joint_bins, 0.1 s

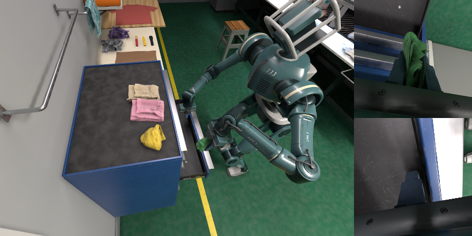R joints 36 20 -53 83 39 -95 -45, 453 -120 638, -2 -3 -100, -100 0 2, 0. L joints 74 63 -68 118 71 -88 53, 467 271 897, 34 0 -94, -1 100 0, 23. Torso joints 303. Base. Camera 712 651 1639, -15 -60 -79, -98 19 4

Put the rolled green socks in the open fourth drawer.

127 129 128 130 128 128 129 1 128 128 128 128 128 128 128 50 128 128 128 128
